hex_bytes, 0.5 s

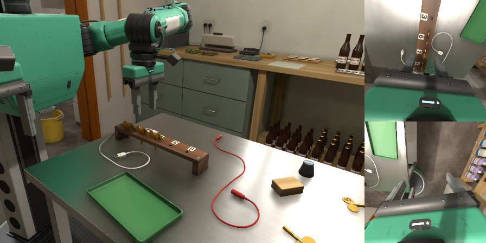R -292 199 366, 0 100 0, -39 0 -92, 110. L -97 249 684, 0 100 0, -61 0 -80, 50. Camera 382, 1 39 92, 100 -3 0

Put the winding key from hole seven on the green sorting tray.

8008008008008008000008057FFA7D8107F7801C82
